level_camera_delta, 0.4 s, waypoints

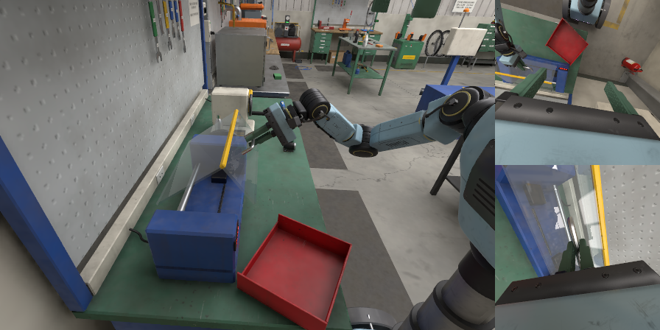R 20 359 671, -85 52 -11, -53 -85 3, 10. L 185 2 364, 0 100 0, -6 0 -100, 110. Camera 673, 1 55 83, 100 -2 0

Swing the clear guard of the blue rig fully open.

R438419502499500498498 L499500500500500500500
